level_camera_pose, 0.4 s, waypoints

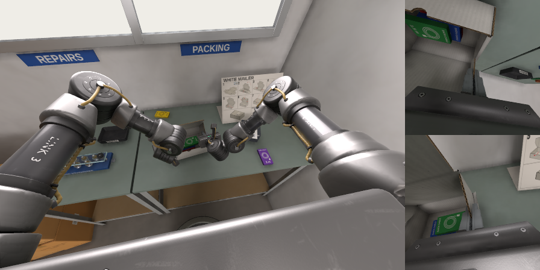R 7 598 481, -29 47 84, 95 1 33, 2. L -188 574 406, -25 67 70, -94 1 -34, 2. Base. Head -10 52. Camera 714, 0 79 61, 100 0 0
R502650370471547584595501533002 L453644352475567570406501466002 B500500500 E500500

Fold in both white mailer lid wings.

R502650370471547584595500533000 L453643352475566571406501466020
